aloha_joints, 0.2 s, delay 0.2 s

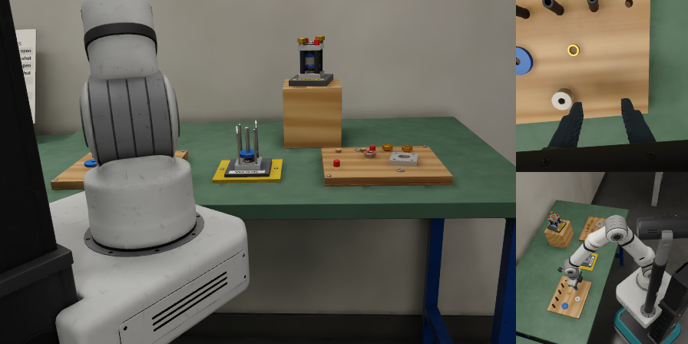R joints -54 23 118 -1 38 21, 328 369 107, 1 0 -100, 56 -83 1, 44. Torso joints 522. Base. Camera -334 -542 383, 72 61 -33, 63 -78 -4
[-0.949, 0.409, 2.056, -0.018, 0.672, 0.366, 0.40, 0.522, 0.000, 0.000, 0.000]

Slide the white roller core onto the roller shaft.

[-1.079, 0.499, 2.021, 0.001, 0.617, 0.482, 0.40, 0.522, 0.000, 0.000, 0.000]
